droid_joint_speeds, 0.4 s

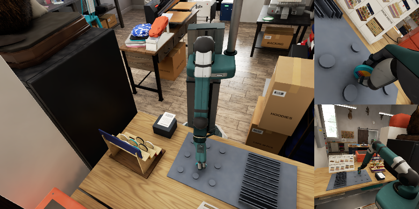R joints -2 57 95 -11 0, 681 36 919, 3 0 -100, 100 3 3, 10, tips 15 35 124, 24 60 125, 7 60 125. Torso joints 782. Base. Camera 1194 41 1845, -69 -26 -68, -23 96 -13

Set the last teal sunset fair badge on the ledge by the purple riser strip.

[0.01, -0.13, 0.05, 0.08, 0.00, 0.88, 0.000, 0.000, 0.000, 0.000, 0.000, 0.000, 0.000, 0.000, 0.000, 0.000, 0.000, 0.000, 0.000]
